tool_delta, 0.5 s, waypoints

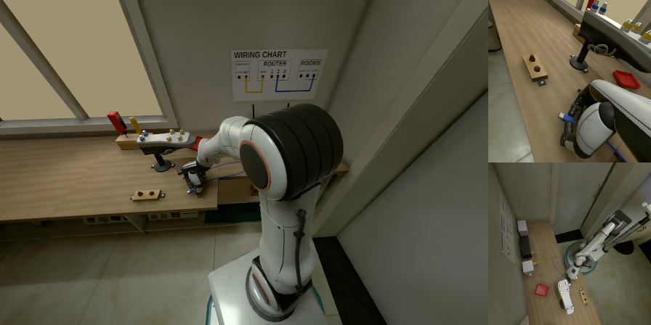R -239 643 455, -7 96 -27, -65 16 74, 1, tips 25 50 154, 25 84 157, 9 62 105, -14 57 94, -30 56 85. Base. Camera 1424, 0 71 71, 100 0 0

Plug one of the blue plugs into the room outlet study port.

R499497505484529495499t500502499i499499500m500500500r500500500l500500500 B500500500
